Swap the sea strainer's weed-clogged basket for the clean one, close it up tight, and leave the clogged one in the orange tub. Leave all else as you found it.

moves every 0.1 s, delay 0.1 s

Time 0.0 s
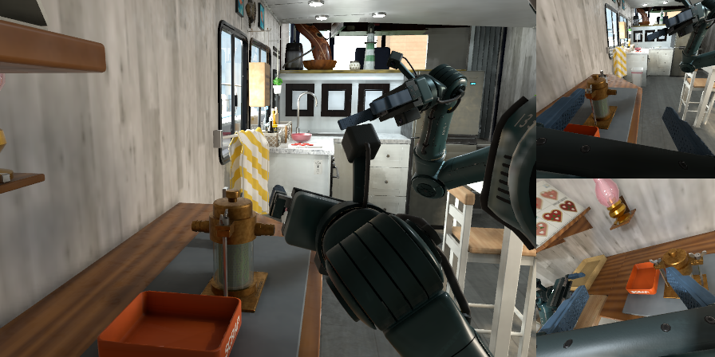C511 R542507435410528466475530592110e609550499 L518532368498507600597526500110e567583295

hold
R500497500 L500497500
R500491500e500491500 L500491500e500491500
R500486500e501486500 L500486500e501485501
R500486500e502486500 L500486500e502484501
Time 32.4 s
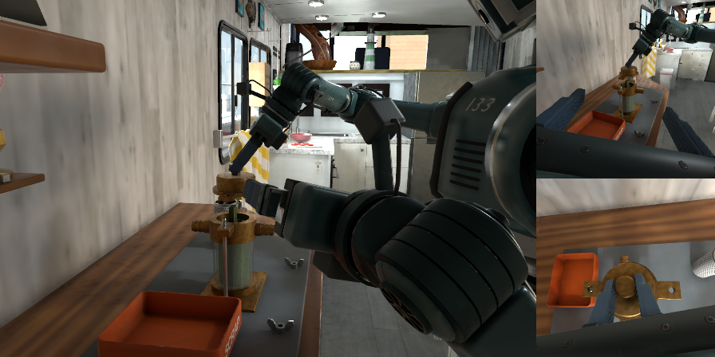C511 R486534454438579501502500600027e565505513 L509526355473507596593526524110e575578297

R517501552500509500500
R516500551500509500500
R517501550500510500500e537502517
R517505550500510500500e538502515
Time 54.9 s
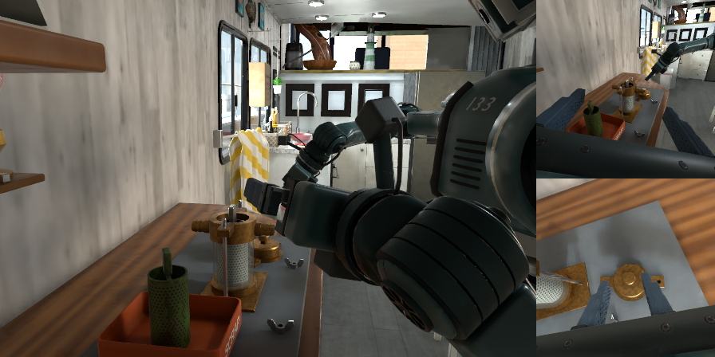C511 R507568493440578517527500596044e600517527 L510526355473507596593526524110e575578297

R501524500
R500515500
R500507499
hold
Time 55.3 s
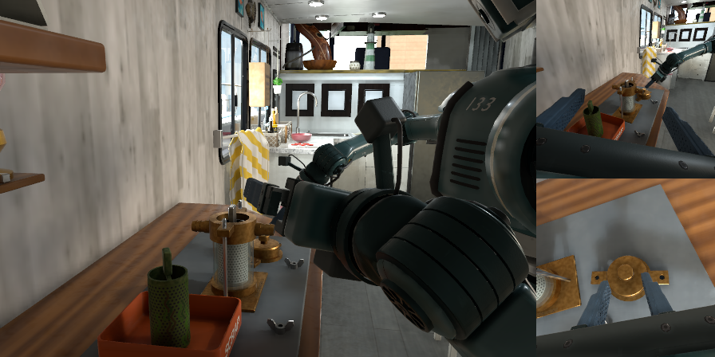C511 R507578493440578517527500596044e600520527 L510526355473507596593526524110e575578297

R500500500
hold
R496504501500500500496
R490512501
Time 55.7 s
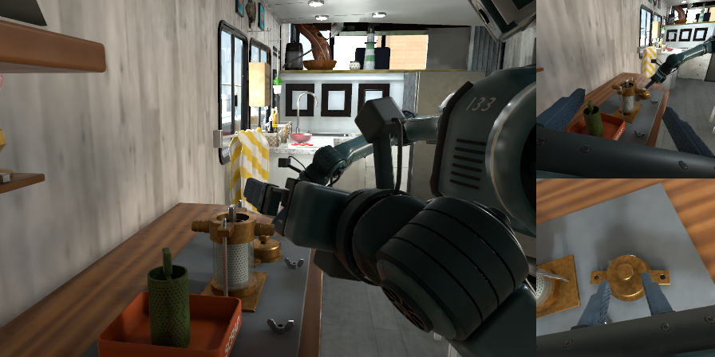C511 R507579493440578517527500596044e599520527 L510526355473507596593526524110e575578297

R487517501500500500494
R488516502
R490513502
R492510502
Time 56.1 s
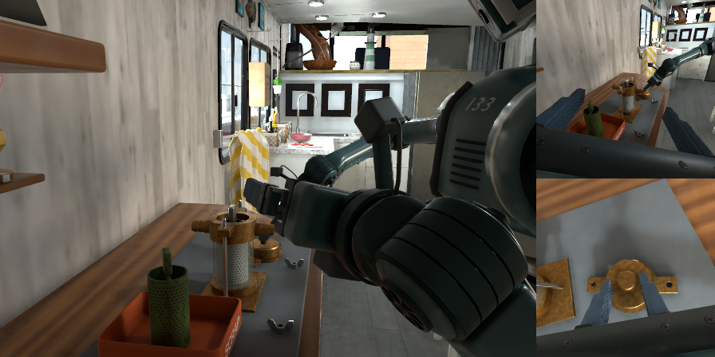C511 R502585494440578517527500596038e595523526 L509526355473507596593526524110e575578297

R495507501
R497503501
hold
hold
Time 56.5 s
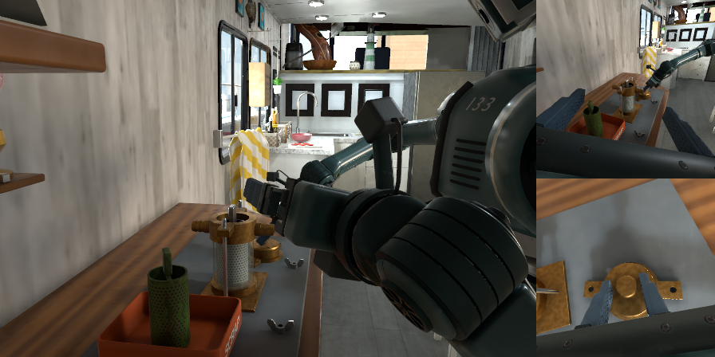C511 R500588495440578517527500596038e593524525 L510526355473507596593526524110e575578297

R500500500500500500462
hold
hold
hold
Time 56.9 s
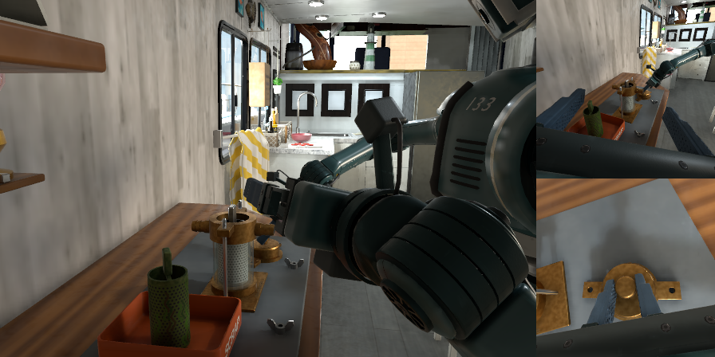C511 R500588495440578517527500596027e593524525 L510526355473507596593526524110e575578297

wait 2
R500490498
R500478498
R498462500e504484503
R500453501e505481503
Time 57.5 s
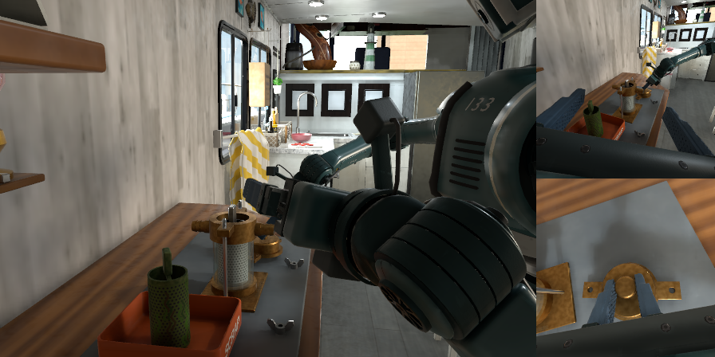C511 R500583495441579517527500596027e593523526 L509526355473507596593526524110e575578297

R500448501e506482503
R500447500e503484501
R499445500e502483502
R499445500e501483500
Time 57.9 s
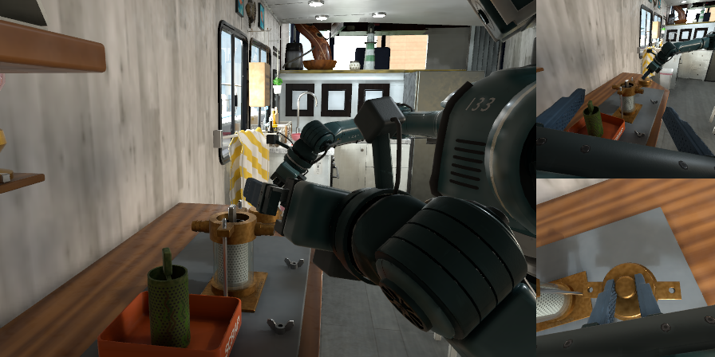C511 R500562495441579517527500596027e595516527 L509526355473507596593526524110e575578297

R498446497e497483499
R497448492500499501500
R492458478500496501500
R488470464501493501500
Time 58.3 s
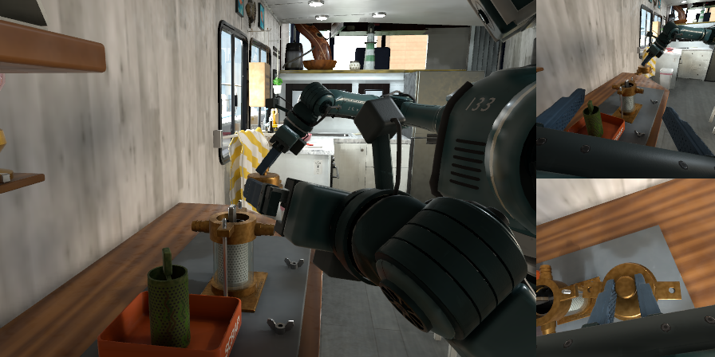C511 R499541492440579516526500597027e594509526 L509526355473507596593526524110e575578297

R485484454501492500500
R484493451500492500500
R484498449500491501500e464494482
R484499451500491501500e466493480
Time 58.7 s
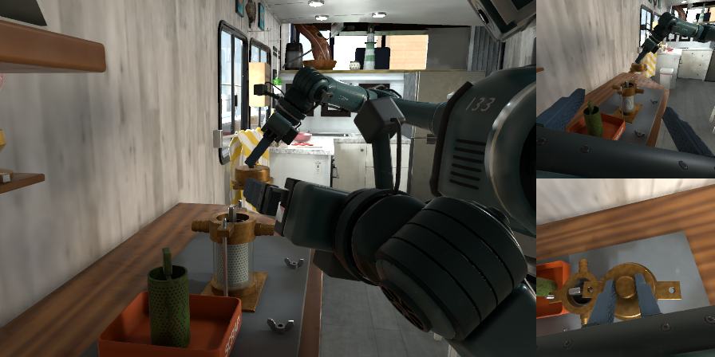C511 R492535473439579509514500599027e580505521 L509526355473507596593526525110e575578297

R485498451500491501500
R487499455500492501500
R489503462500493501500
R492508472500495500500
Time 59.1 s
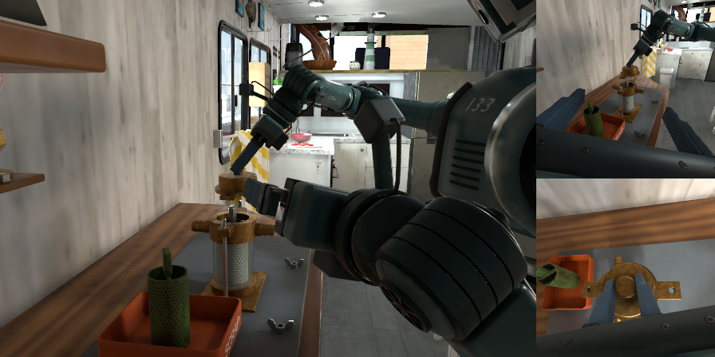C511 R485536453438578502502499600027e565503513 L509526355473507596593526525110e575578297

R496513484500497500500
R499514494
R501508499
R501502500
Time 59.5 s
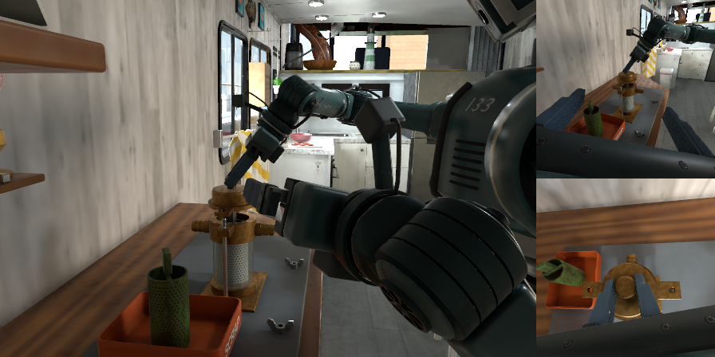C511 R483542448438578499498499600027e560506509 L509526355473507596593526524110e575578297

hold
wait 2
R501499500
R501501500
R501503500
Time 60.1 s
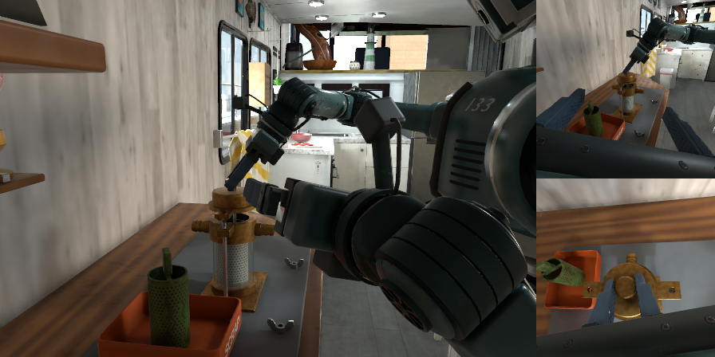C511 R483542448438578499498499600027e560506509 L509526355473507596593526524110e575578297

R501504500
R501504500
R500504500
R500503499
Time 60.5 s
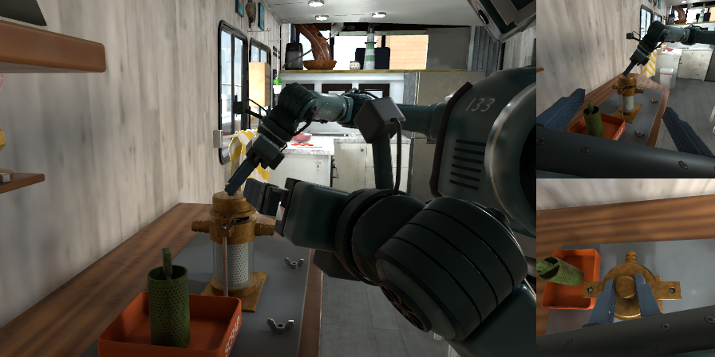C511 R483545448438578499498499600027e560507509 L509526355473507596593526524110e575578297

R501503499
R501504500500500501500
R501504500
R501504500
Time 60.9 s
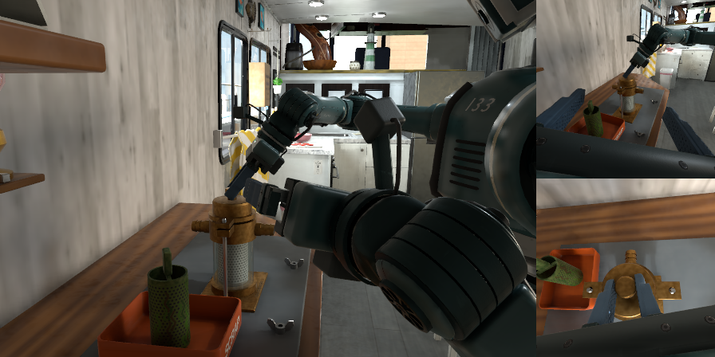C511 R483547448438578500498499600027e560509509 L509526355473507596593526524110e575578297

R501503500
hold
hold
R501498500500500500500
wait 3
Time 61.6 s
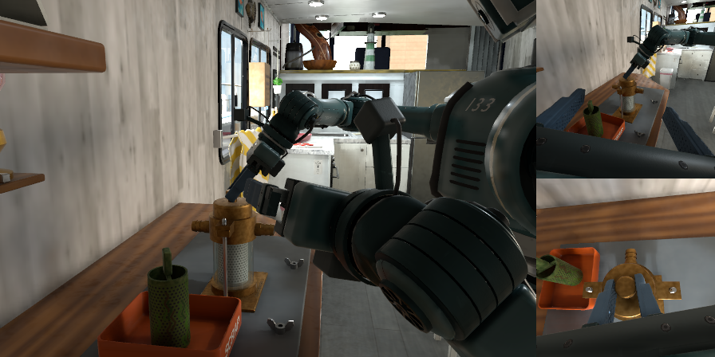C511 R483548448437578499498500600027e560510510 L509526355473507596593526524110e575578297

R499500500500500500517
hold
hold
hold
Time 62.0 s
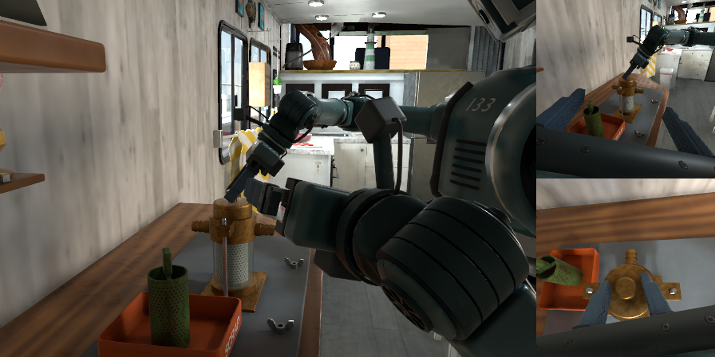C511 R483548448437578499498500600044e560509509 L510526355473507596593526524110e575578297

R503496500
R510486500
R518480504500501498500
R526485512500503494500
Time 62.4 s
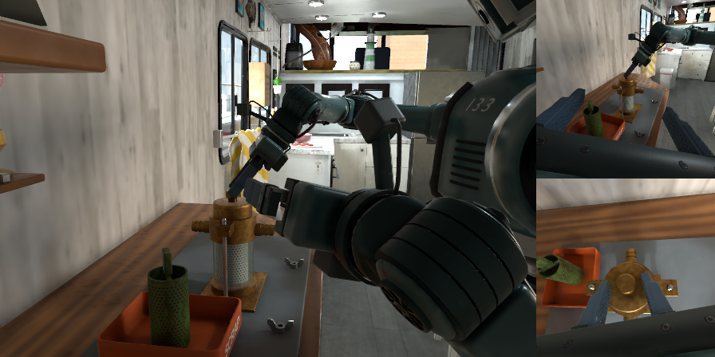C511 R486544448437578499498500600044e561508510 L509526355473507596593526524110e575578297

R532495520499505489495
R534509526499506485500
R533518529499506483493
R532523530499507483500
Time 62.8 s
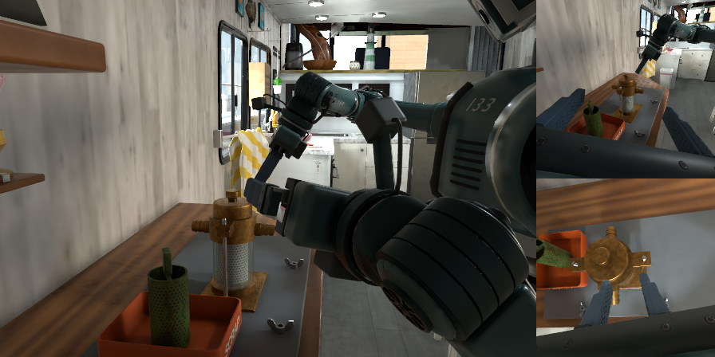C511 R499544456451587502505501600036e568506515 L510526355473507596593526524110e575578297

R531525529499507482500
R529527525499507482500e514505508
R524532522499506483497e512506507
R520539520499504486500
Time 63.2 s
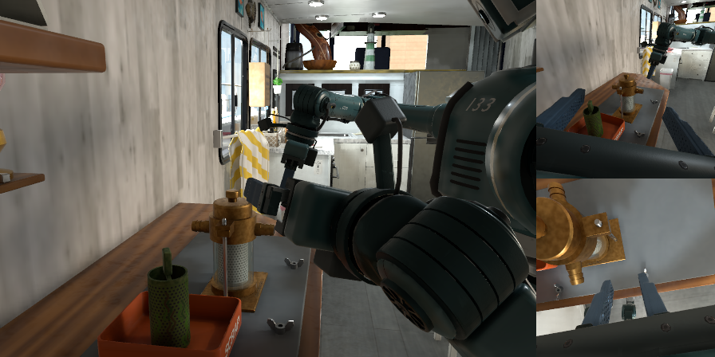C511 R512555467475597503516501599033e576509520 L510526355473507596593526524110e575578297

R516545517499502488500
R510547512499500490500
R505545508499500492500
R503540506499500493500
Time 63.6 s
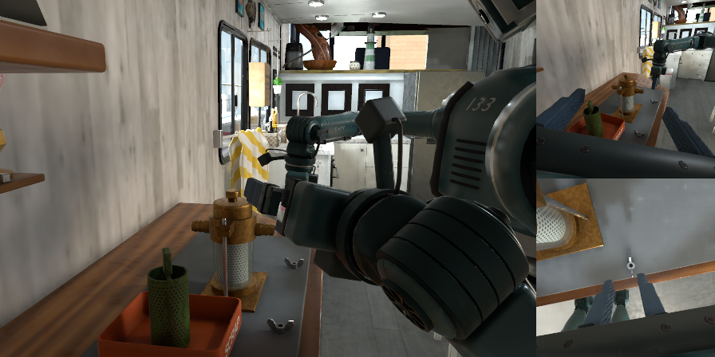C511 R518574474492600501518500598033e579515522 L510526355473507596593526524110e575578297

R503532505499500495500
R502524504500500496500
R501517502500500497500
hold
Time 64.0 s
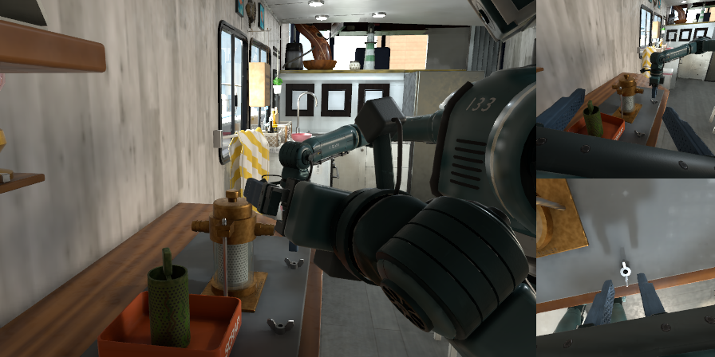C511 R519587475499600500518500598033e578521521 L510526355473507596593526524110e575578297

R501502500
hold
R500500500
R499503500500500500496
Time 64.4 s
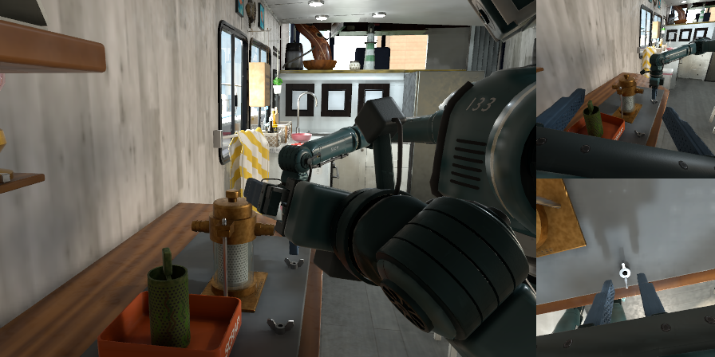C511 R519588475500600500518500598033e578522520 L510526355473507596593526524110e575578297

R500511500
R500518499
R500518499
R500515499
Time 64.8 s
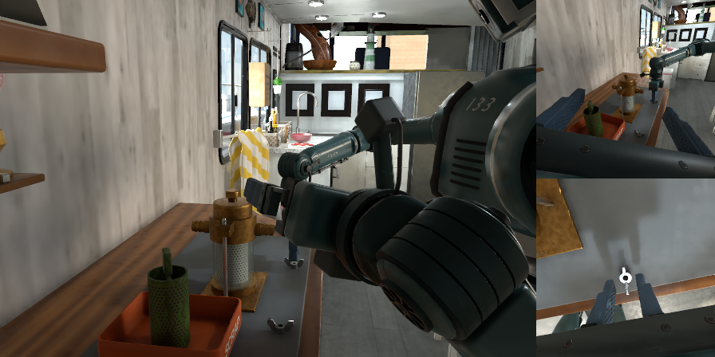C511 R519593475500600500518500598029e577523520 L510526355473507596593526524110e575578297

R500512500
R500509500500500500497
hold
hold
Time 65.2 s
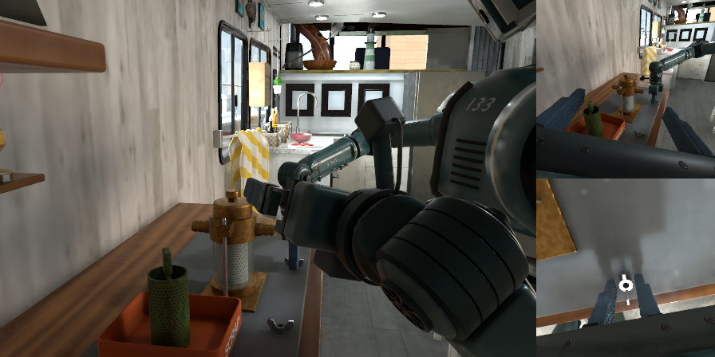C511 R519598475500600500518500598026e577526519 L510526355473507596593526524110e575578297

R500500500500500500474
hold
hold
hold
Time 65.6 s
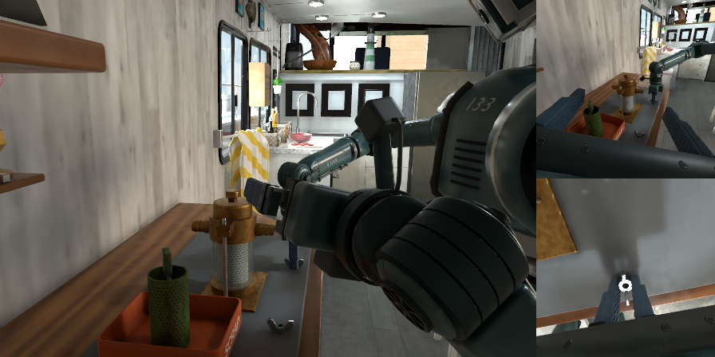C511 R519598475500600500518500598016e577526519 L510526355473507596593526524110e575578297

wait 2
R500489500e501493502
R500477500e500487502
R499464500
R500456501
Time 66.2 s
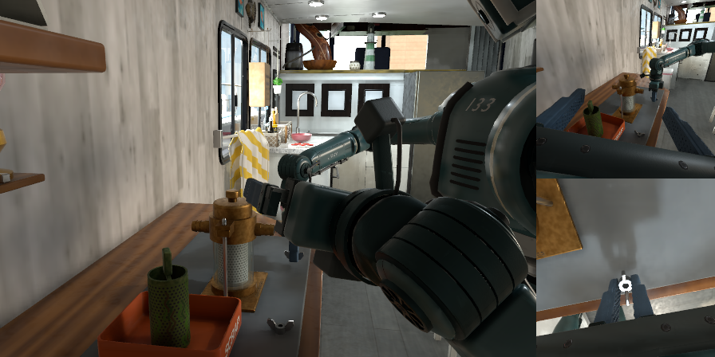C511 R519592475500600500518500598016e577523520 L510526355473507596593526524110e575578297

R500449501
R499447500
R498446499
R496448499
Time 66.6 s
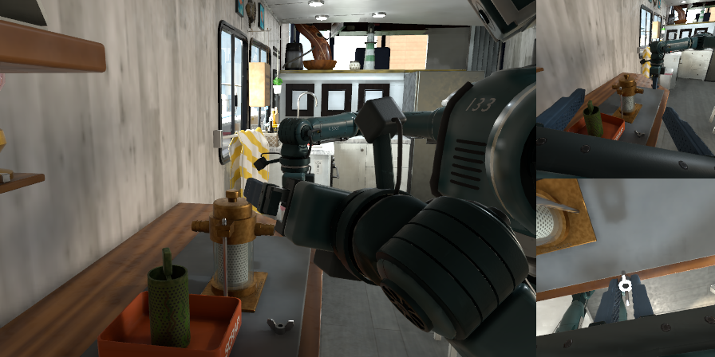C511 R519570475500600500518500598016e578516521 L510526355473507596593526524110e575578297

R488449495e488478493
R479455490e479479487
R468467485e470483480
R461481481
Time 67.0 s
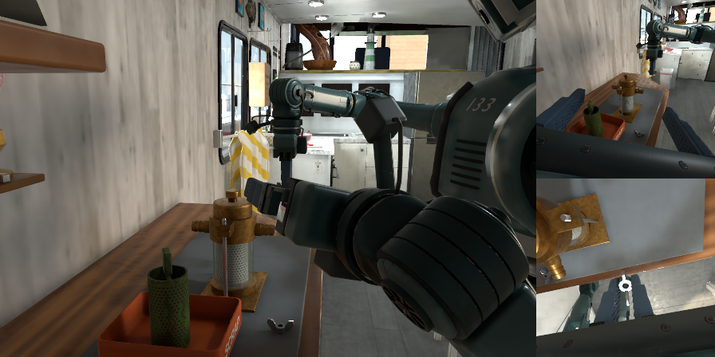C511 R513549473500600500518500598016e573507518 L510526355473507596593526525110e575578297

R459492481
R463499483
R470502486
R477503489
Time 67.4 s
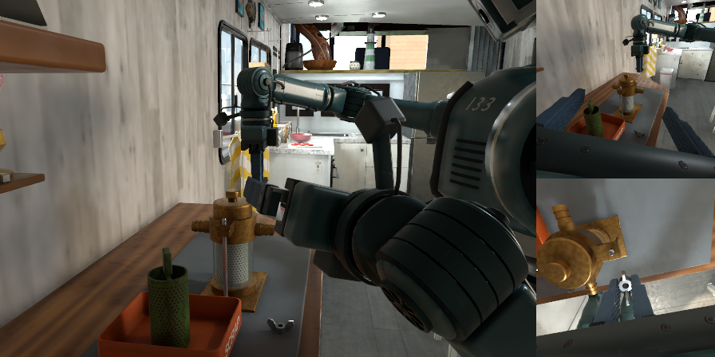C511 R496546465501600500518500598016e559504507 L509526355473507596593526525110e575578297

R486502494
hold
hold
hold
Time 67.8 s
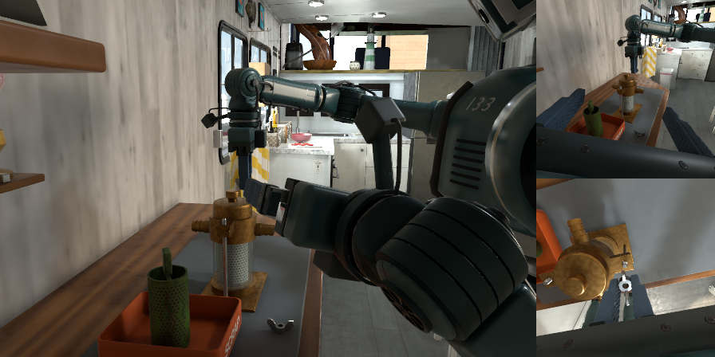C511 R491547463500600500518500598016e554504503 L509526355473507596593526524110e575578297

hold
R495506501
R490512503
R491514503
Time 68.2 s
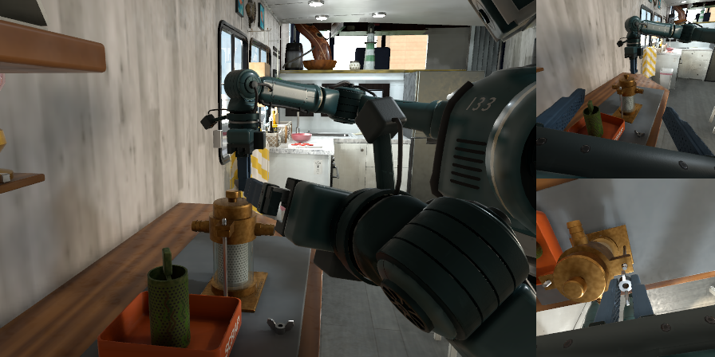C511 R490548464500600500518500598016e554504502 L510526355473507596593526524110e575578297

R495512501
R499509500
R500507500
R500506500
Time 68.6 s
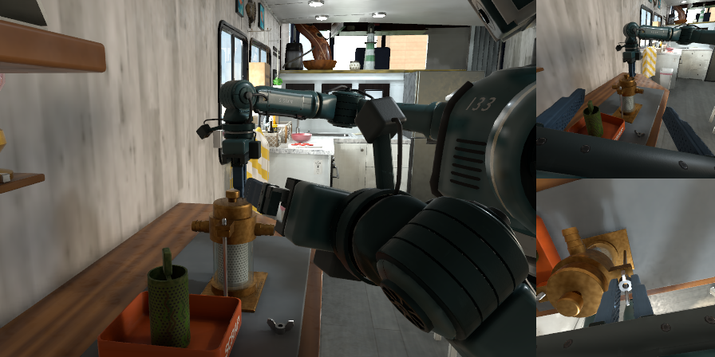C511 R488553464500600500518500598016e553506502 L510526355473507596593526524110e575578297

R500506500
hold
hold
R500500500
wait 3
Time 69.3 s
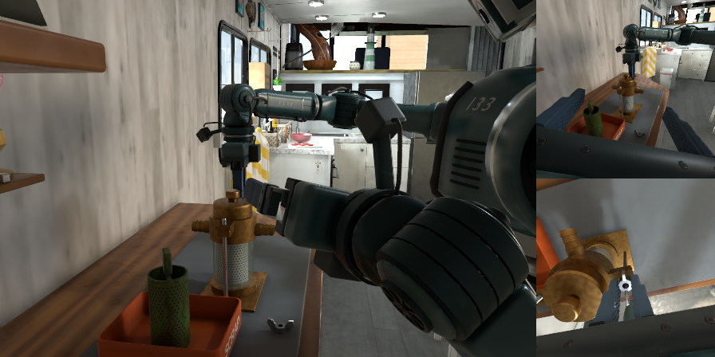C511 R488554464500600500518500598016e552507502 L510526355473507596593526524110e575578297

R500500500500500500510
R500500500500500500507
hold
hold
R500498500500500500503
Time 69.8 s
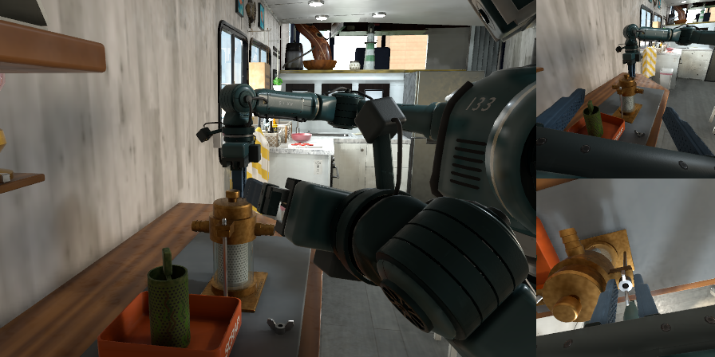C511 R488554464500600500518500598023e552507502 L510526355473507596593526524110e575578297

R498495500
R495493501500500500509
R489496504
R486499511500500500511
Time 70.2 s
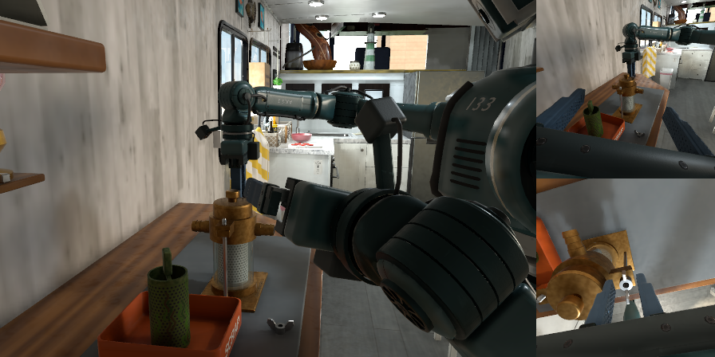C511 R487553465500600500518500598035e552506501 L510526355473507596593526524110e575578297

R489501521
R496501527
R507500527
R519500519
